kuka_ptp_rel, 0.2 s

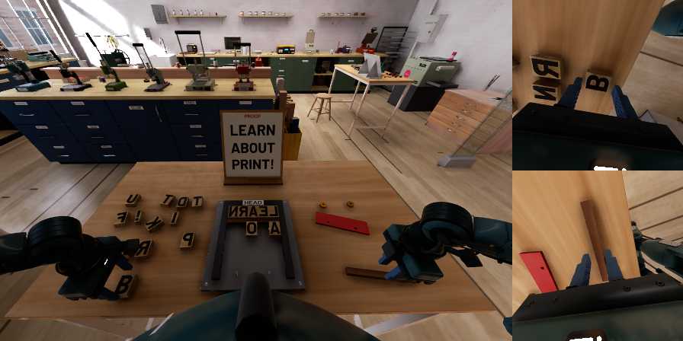R joints 57 87 -82 132 -108 73 -36, 289 -342 53, 0 0 -100, -99 12 0, 27. L joints 81 91 -110 136 -111 70 142, 263 342 46, 0 0 -100, -100 -6 0, 55. Torso joints 476. Base. Head 0 40. Camera 114 0 534, 77 0 -64, 0 -100 0

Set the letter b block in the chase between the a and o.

L: PTP_REL {A1 -0.08, A2 -0.09, A3 -0.07, A4 -0.04, A5 -0.09, A6 0.05, A7 0.30}
